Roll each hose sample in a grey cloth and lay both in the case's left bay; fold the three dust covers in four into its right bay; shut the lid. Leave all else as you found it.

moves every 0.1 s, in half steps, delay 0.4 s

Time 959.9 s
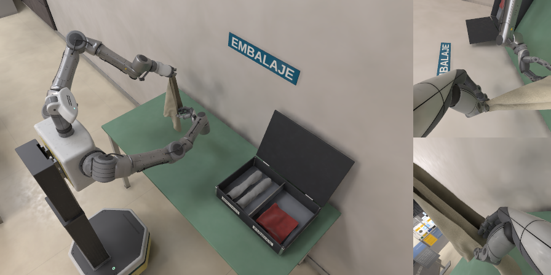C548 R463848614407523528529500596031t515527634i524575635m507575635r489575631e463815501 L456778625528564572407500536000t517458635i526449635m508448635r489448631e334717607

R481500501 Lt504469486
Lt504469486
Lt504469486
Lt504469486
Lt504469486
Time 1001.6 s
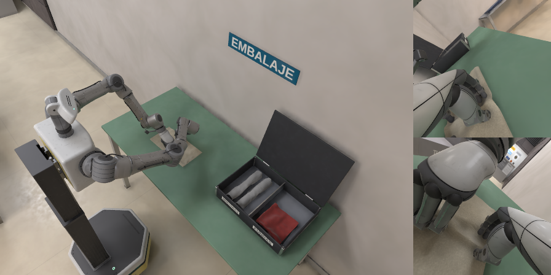C548 R467897596503600503429500571030t515527634i525573635m506571635r489569631e463817500 L447897575506600504429501570023t515471635i525430635m507433636r489431631e367787612

Rt501504500i500497501m500495500r500495500 Lt501493500i500506500m500506500r500505500
Rt501504500m500495500r500495500 L499506498t501492499i500506499m500506499r500505500
Rt501504500i500495500m500494500r500495500 Lt501492499i500506499m500507499r500505500
R499506496t501504500i500495500m500494500r500495500 Lt501495499i500506500r500505500
Rt501504500i500495500m500494500r500495500 Lt501497499r500505500
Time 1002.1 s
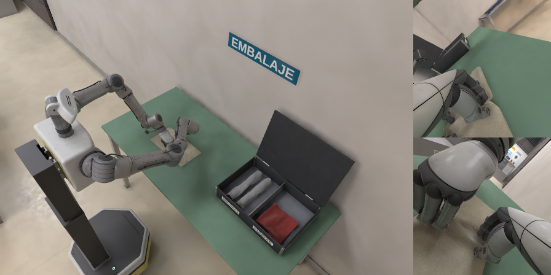C548 R467897596503600503429501571022t515530634i525570635m507567635r489561631e463817500 L447897575506600504429501570010t516465635i525436636m507442636r489439631e367787612

Rt501504500i500495500m500494500r500495500 Li500506499r500504500
Rt501505500i500494500m500494500 L497504500t501495499i499503499
Rt501505500i500494500m500494500 Lt502484495i498507497m499504498
Rt501506500i500494500m500494500 L497506500t503474490i497512494m499507496
R501506494t501505500i500493499m500499499 Lt504468487i496516493m499509495
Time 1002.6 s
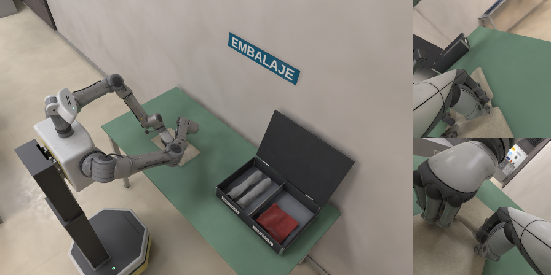C548 R467897596503600503429500571011t516534634i525564636m507560636r489554632e463817500 L447897575506600504429501570001t516463635i525443636m507448636r489447632e368787612

Rt500502500i500493499 Lt504469487
Rt501510497i499495498m499495498 Lt504470487i497516493
Rt502520493i498490496m499490497 L497508500t503471487
R500504497t504530488i496485493m499487495 Lt503471487i499517492
Rt504532486i496484492 L496506498t503470487i495515493
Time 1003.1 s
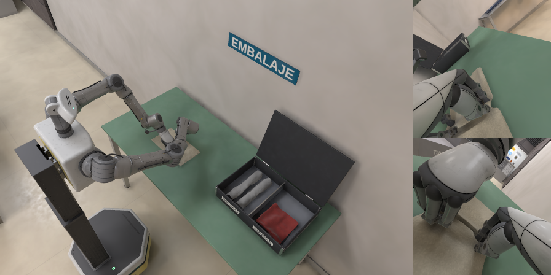C548 R467896596503600503429500571003t516537635i525556636m507556636r489551632e463817500 L447897575506600504429501570000t517460634i523444636m507448636r489448632e367787612

Rt504531487m498488494 Lt504470487i494513494
R499506496t504531487 Lt504470487
Rt504531487 Lt504470487i498516493
Rt504531487i495485493 Lt503470487i496515493
Rt504531487 Lt504470487
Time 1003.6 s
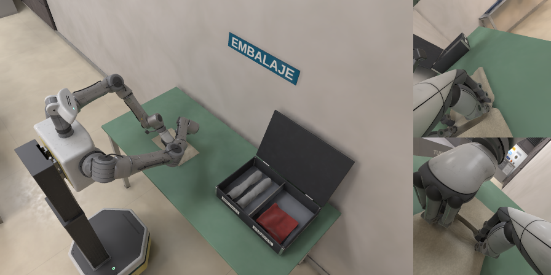C548 R467896596503600503429501571000t517539635i526555635m509555637r489551632e463817500 L447897575506600504429501570000t517459634i524446635m507447636r489448632e367787612

Rt504531487 Lt504470487
Rt504530487i501483493 Lt504470487i493512494
Rt504530487 Lt504470487m498511494
R502500496t504531487 L496500498t504470487
R502494496497500500500t504531487 L494492499t504470487i496514493
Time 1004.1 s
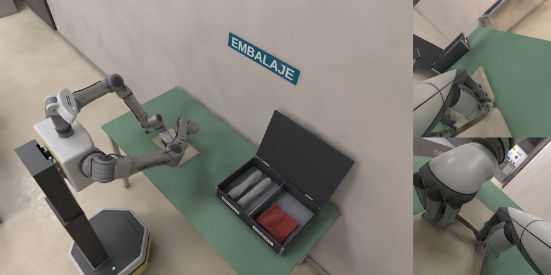C548 R467896596503600503429501570000t517539635i520555635m506554637r489551631e463817500 L447897575506600504429501570000t517459634i529448635m508447636r489448632e367787612

R502488499t504531487 L496486498500502500500t504470487i497515493
R499482498t504531487m500489494 L495480496t503470487
R499474496t504531487 L495474496t503471487
R500468497t504531487 L498470497t503471487
R499464498t504531487 L498468497t503471487
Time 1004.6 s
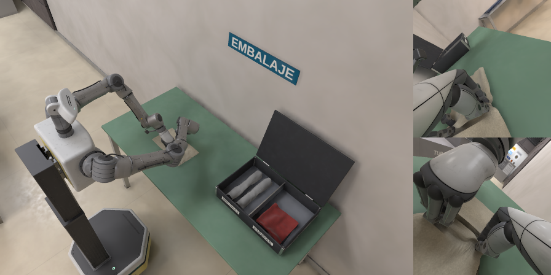C548 R467896596503600501429502570000t517539635i518555635m505553636r489551631e463817500 L447896576506600504429501570000t517459634i522445635m506447636r489448632e367785612

R500464497t504531487 L497468500t503471487
R500466500t504531487 L497468500t503471487
R500466500t504531487 L498468497t503471487
R499464498t504531487 L498468497t503471487
R499464498t504531487 L499468498t503471487
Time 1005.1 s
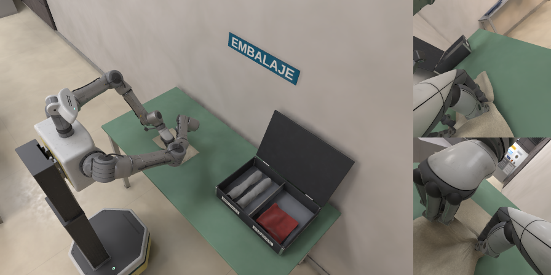C548 R467889596503600501429502570000t517539635i518555635m506553636r489551631e467813498 L446889575506600504429501571000t517459634i522445635m506447636r489448632e367778613

R499474498t504531487 L499476498t503471487
R499488498t504531487 Lt503471487
Rt504531487 Lt503471487
Rt504531487 Lt503471487
R499496498t504531487 L496498498t503471487
